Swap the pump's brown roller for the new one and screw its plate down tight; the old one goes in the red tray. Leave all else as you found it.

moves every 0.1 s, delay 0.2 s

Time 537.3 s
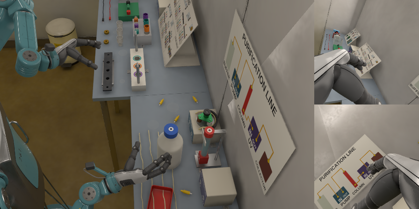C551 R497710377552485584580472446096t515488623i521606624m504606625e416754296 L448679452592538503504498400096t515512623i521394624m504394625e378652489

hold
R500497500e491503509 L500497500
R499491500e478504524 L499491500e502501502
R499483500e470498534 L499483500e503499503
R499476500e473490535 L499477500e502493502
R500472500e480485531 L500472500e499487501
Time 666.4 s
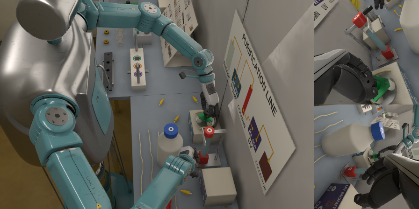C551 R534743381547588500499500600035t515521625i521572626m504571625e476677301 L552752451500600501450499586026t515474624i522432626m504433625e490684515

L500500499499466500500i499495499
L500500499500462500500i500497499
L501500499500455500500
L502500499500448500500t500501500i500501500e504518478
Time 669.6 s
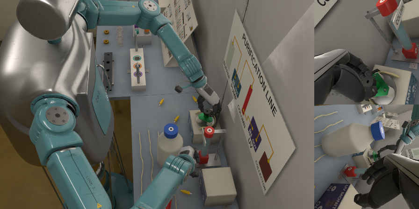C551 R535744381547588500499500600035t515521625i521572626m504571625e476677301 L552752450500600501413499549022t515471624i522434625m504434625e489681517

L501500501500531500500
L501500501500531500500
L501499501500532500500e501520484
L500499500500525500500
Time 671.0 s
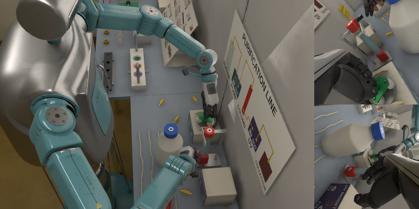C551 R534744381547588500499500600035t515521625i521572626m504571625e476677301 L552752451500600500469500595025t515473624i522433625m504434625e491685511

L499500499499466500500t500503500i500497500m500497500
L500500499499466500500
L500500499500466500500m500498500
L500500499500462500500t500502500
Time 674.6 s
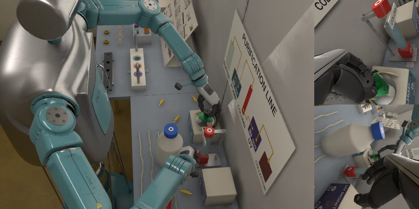C551 R535744381547588500499500600035t515521625i521572626m504571625e476677301 L552752451500600500422500563023t515472624i521434625m504434625e489681518

L500500500500532500500
L500500500500533500500e501521484
L500500500500526500500
L499500500500513500500
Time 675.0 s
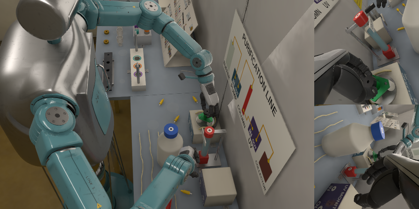C551 R534744381547588500499500600035t515521625i521572626m504571625e476677301 L552752451500600501457500590023t515472624i521434625m504435625e490681515

L499499500500504500500
hold
hold
Lt501490498i499507498m500504499
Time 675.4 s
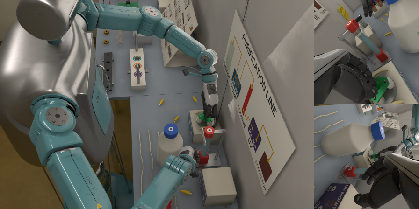C551 R535744381547588500499500600035t515521625i521572626m504571625e476677301 L552752451500600500474500596023t515472624i521434625m504435625e491685511

L500500500500497500500t500497500i500502500m500501500
L500500500501485500500t500501500i500499500m500499500
L500500500501473500500t500501500
L500500500500467500500t501502500i500498500m500498500e494493517
L499500500499466500500t501502500i500497500m500498500
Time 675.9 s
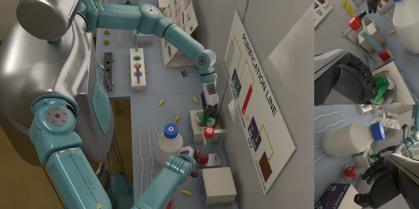C551 R534743381547588500499500600035t515521625i521572626m504571625e476677301 L552752451500600501460499592026t514474624i521433625m504433625e490684512

L499500500500465500500t500502500i500497500m500497500
L500500499500465500500
L501500499500463500500
L502500499500455499500
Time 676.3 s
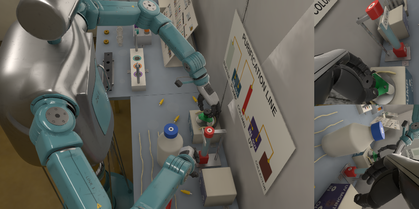C551 R534744381547588500499500600035t515521625i521572626m504571625e476677301 L552752451499600501422499563030t515476624i522430625m504430625e489682518

L502500500500447499500t500501500m500499500
L502499499500443499500t500502500i500499500m500498500
L501499499500442499500
L501500500500442500500e509512450
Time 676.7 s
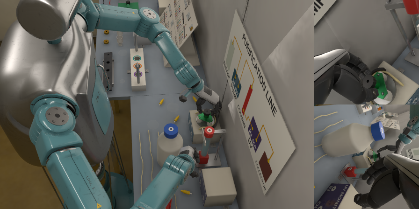C551 R534743381547588500499500600035t515521625i521572626m504571625e476677301 L552752450499600500400499501032t515476624i522430625m504430625e488689513

L500501500500442500500
L500500500501442500500
L499501500501449501500e506496443
L499501499501470501500
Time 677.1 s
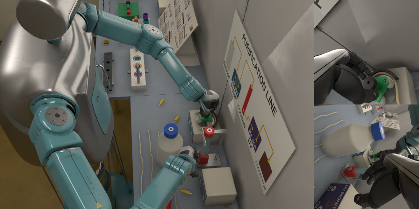C551 R534743381547588500499500600035t515521625i521572626m504571625e476677301 L553752450500600499432499427034t515478624i522429625m504428625e492694494

hold
L499500501500498500500
hold
hold
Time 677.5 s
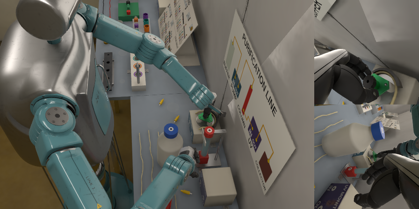C551 R534744381547588500499500600035t515521625i521572626m504571625e476677301 L553752450500600500463500407034t515478624i522429625m504428625e493693479

L500501499500501500500m500501500
Lt500496500i500504500m500505500e503496501
L500500500500501500500
L501499500500501500500i500504500m500505500
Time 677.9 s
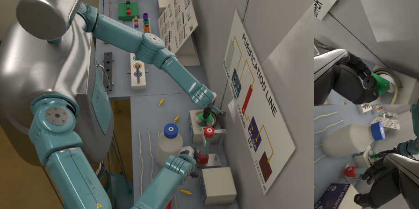C551 R534744381547588500499500600035t515521625i521572626m504571625e476677301 L553752450500600500463500407034t515478624i522429625m504428625e493693479

Lt500497500i500504500m500505500
L500500500500505500500t500497500i499500500m500505500e502497506
L500500499500524500500t500502500m500502500e501497527
L500500500500544500500t501496499i499504499m500502499
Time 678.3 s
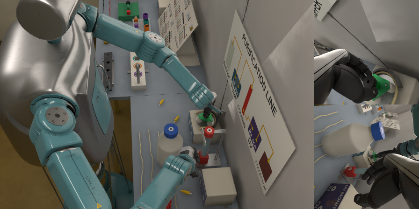C551 R534743381547588500499500600035t515521625i521572626m504571625e476677301 L553752450500600500462500408025t515474624i522433625m504434626e494692479

L499500500500555500500t501491498i500508498m501503498
L499500500500557500500t501486497i500510498m501505498
L499500499500557501500
L499500499500557501500t500486496i500510497m500506498
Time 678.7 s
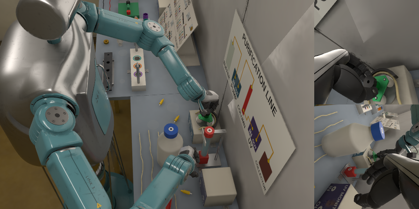C551 R534743381547588500499500600035t515521625i521572626m504571625e476677301 L553752450500600500415500448023t516473624i521434625m504435625e493691495

L499500500499557500500e492483537
L499501500499555500500
L499500500499546500500
L499500499499537500500
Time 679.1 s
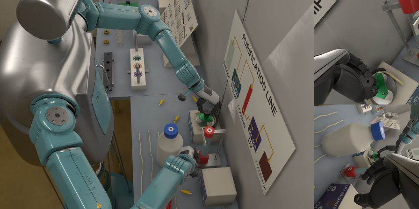C551 R534744381547588500499500600035t515521625i521572626m504571625e476677301 L552752451500600501404500526022t515471624i522434625m504435625e489686514

L499500500500533500500
L500500500500532500500
L500500500500532500500
L500500500500532500500
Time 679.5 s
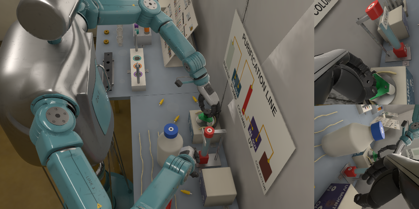C551 R535744381547588500499500600035t515521625i521572626m504571625e476677301 L552752451500600500431500573022t515471624i522434625m503435625e489680518

L500500500500532500500
L500500500500523500500e502514484
L499500499500511500500
hold
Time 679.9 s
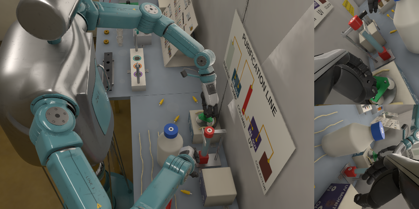C551 R534743381547588500499500600035t515521625i521572626m504571625e476677301 L552753451500600500464500593022t515472624i522434625m504436625e490683513

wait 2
Lt501491498i499506499m501504499
L500500500500497500500t500498500i500501500m500501500
L500500500500485500500t500501500i500499500m500499500
L500500500501473500500t500501500i500498500m500498500
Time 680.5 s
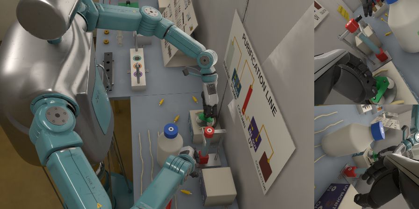C551 R534744381547588500499500600035t515521625i521572626m504571625e476677301 L552753451500600500473500596022t515472624i522435625m504436625e491685511

L499500500500467500500t500501500i500498500m500498500
L500500500500466500500t501502500i500497500m500498500
L499500500499466500500t501503500i500497500m500497500e497499507
L500500499499466500500t500502500
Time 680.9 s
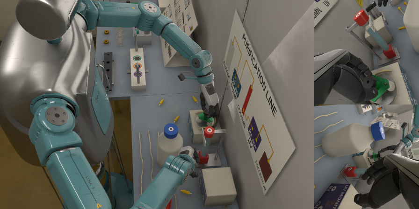C551 R534743381547588500499500600035t515521625i521572626m504571625e476677301 L552753451500600501445499583027t514474624i522432625m504433626e489682516

L500500499500462500500t500501500i500499500
L501499499500454500500i500501500
L502500500500447499500t500501500i499500500m500498500
L502500500500444499500i500499500e508517467
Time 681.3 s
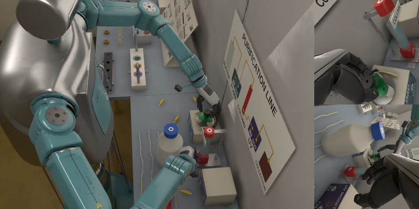C551 R534743381547588500499500600035t515521625i521572626m504571625e476677301 L552753450499600501415499553031t515476624i522430625m504431626e488684517

L502500499500443500500i500499500
L501499499500442500500t500501500i500499500
L500500500501441500500e508509443
L500500500501442500500
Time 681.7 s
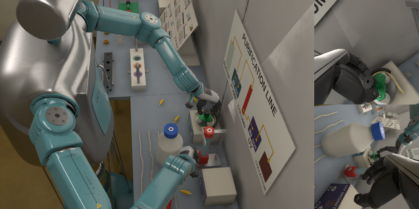C551 R534744381547588500499500600035t515521625i521572626m504571625e476677301 L553752450500600499404500471033t515477624i521429625m504429626e490691505

L500500500501449501500i500499500e505496444
L498501500501469501500
L499500500
hold
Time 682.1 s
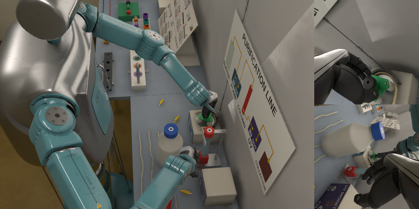C551 R534743381547588500499500600035t515521625i521572626m504571625e476677301 L553752450500600499447500415034t515478624i521429625m504429626e493694482

hold
Lm500502499
L500500500500501500500t500496500i500504500m500506499
L500500500
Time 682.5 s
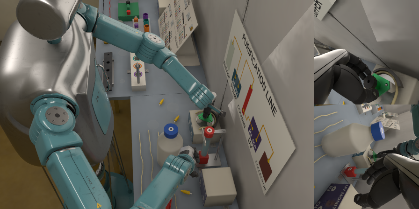C551 R534743381547588500499500600035t515521625i521572626m504571625e476677301 L553752450500600500463500407034t515478624i521428625m504429626e493693479

L500500500500501500500i500504500
Lt500497500i500504500m500504500
L500500500500505500500t500497500i500504500m500499500
L501500500500524500500t500501500i499500500m501500500
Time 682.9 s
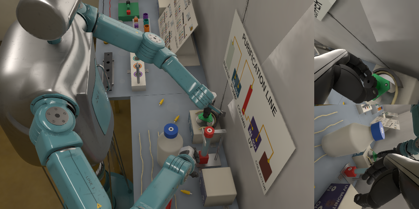C551 R534743381547588500499500600035t515521625i521572626m504571625e476677301 L553752450500600500462500407027t515474624i521432625m504434625e493693479

L500501500500544500500t501495499i500503499m501501499e498498549
L499501500500555500500t501490498i500506498m501504499
L498500500499557501500t501486497i500509498m500505499
L499500500499557501500m500505499e491487552
